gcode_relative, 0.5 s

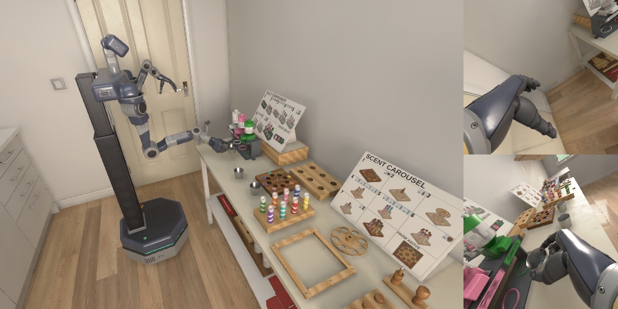R 588 -284 90, 90 -10 -42, -11 -99 0, 32, tips 15 14 124, 15 78 126, 6 45 63, -10 43 56, -22 42 50. L 352 368 325, 0 0 -100, -100 0 0, 96, tips 15 12 123, 21 -106 124, 4 -106 125, -13 -107 122, -28 -104 102. Base. Camera 86 -1486 803, 33 79 -51, 91 -41 -4

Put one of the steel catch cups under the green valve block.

T1 G91 G1 X33.5 Y-1.8 Z-20.9 A-0.3 B0.1 C-3.2 S16.9
T2 G91 G1 X0.4 Y0.4 Z-0.2
